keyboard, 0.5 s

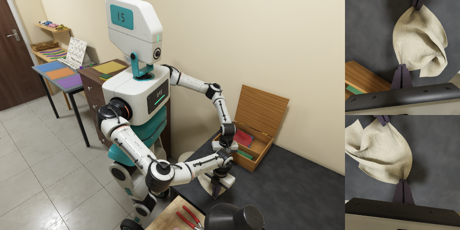R 208 870 557, 0 100 0, 73 0 -69, 2. L 272 870 742, 0 100 0, -100 0 -4, 2. Base. Camera 883, 0 58 82, 100 0 0

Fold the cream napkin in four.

R> a1 r12 w1 i1 q3 x2 L> r12 w1 e2 x2
